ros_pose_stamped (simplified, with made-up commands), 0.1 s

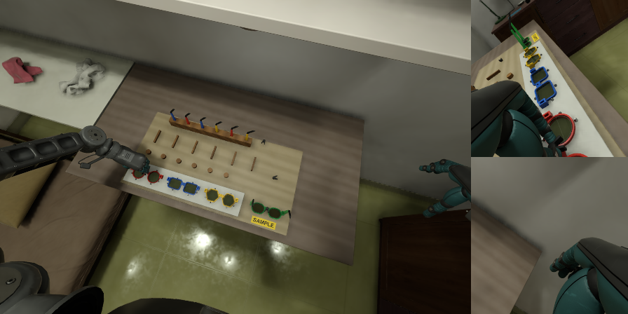R 449 -409 341, 0 0 -100, 100 0 0, 96, tips 15 -12 123, 21 106 124, 4 106 125, -13 107 122. L 327 445 57, -2 -1 -100, -3 100 -1, 0, tips 15 -36 124, 16 -58 126, 6 -45 64, -10 -42 57. Base. Head 17 69. Camera 213 16 821, 35 11 -93, 30 -96 0
right_pose: {position: {x: 0.4489, y: -0.4094, z: 0.3411}, orientation: {x: -0.707, y: -0.707, z: 0.000, w: 0.000}}
right_gripper: {position: 0.0960}
right_thumb: {thumb_x: 0.0150, thumb_y: -0.0121, thumb_z: 0.1231}
right_index: {index_x: 0.0211, index_y: 0.1057, index_z: 0.1242}
right_middle: {middle_x: 0.0040, middle_y: 0.1063, middle_z: 0.1253}
right_ring: {ring_x: -0.0125, ring_y: 0.1067, ring_z: 0.1216}
left_pose: {position: {x: 0.3271, y: 0.4445, z: 0.0569}, orientation: {x: 0.014, y: -1.000, z: 0.006, w: 0.009}}
left_gripper: {position: 0.0002}
left_thumb: {thumb_x: 0.0152, thumb_y: -0.0363, thumb_z: 0.1241}
left_index: {index_x: 0.0159, index_y: -0.0581, index_z: 0.1255}
left_middle: {middle_x: 0.0064, middle_y: -0.0450, middle_z: 0.0644}
left_ring: {ring_x: -0.0099, ring_y: -0.0420, ring_z: 0.0574}
base: {forward: 0.0000, left: 0.0000, turn_left: 0.000}
head: {pan: 0.301, tilt: 1.201}

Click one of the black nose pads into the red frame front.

right_pose: {position: {x: 0.4490, y: -0.4093, z: 0.3412}, orientation: {x: -0.707, y: -0.707, z: 0.000, w: 0.000}}
right_thumb: {thumb_x: 0.0149, thumb_y: -0.0120, thumb_z: 0.1231}
left_pose: {position: {x: 0.3272, y: 0.4446, z: 0.0520}, orientation: {x: 0.014, y: -1.000, z: 0.005, w: 0.008}}
left_gripper: {position: 0.0000}
left_thumb: {thumb_x: 0.0159, thumb_y: -0.0434, thumb_z: 0.1220}
left_index: {index_x: 0.0169, index_y: -0.0519, index_z: 0.1236}
left_middle: {middle_x: 0.0064, middle_y: -0.0449, middle_z: 0.0642}
left_ring: {ring_x: -0.0099, ring_y: -0.0417, ring_z: 0.0577}
